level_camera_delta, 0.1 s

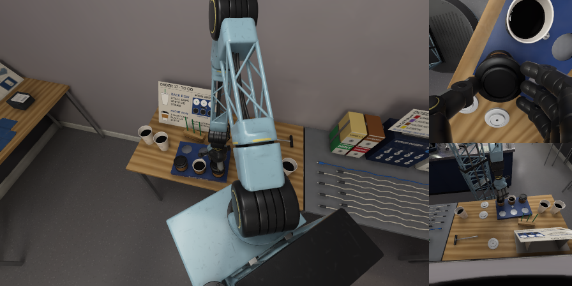R 16 1005 508, -1 100 1, -25 -1 97, 59, tips 0 -41 176, 30 37 178, 0 41 178, -30 37 178. Base. Camera 1175, 0 84 54, 100 0 0

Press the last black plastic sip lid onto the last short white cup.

R446502516500500500485t500501500i500500500m500497499r500500500 B500500500
